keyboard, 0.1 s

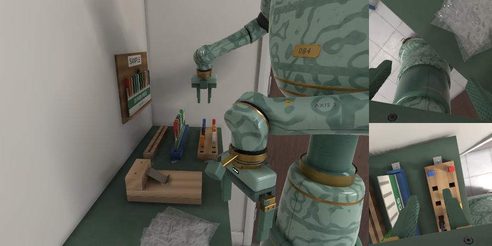R 88 245 1020, 3 97 24, 99 0 -12, 36. L 115 331 373, 0 100 0, -39 0 92, 110. Base. Camera 1245, -1 33 94, 100 2 0

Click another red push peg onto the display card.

R> d15 f11 w8
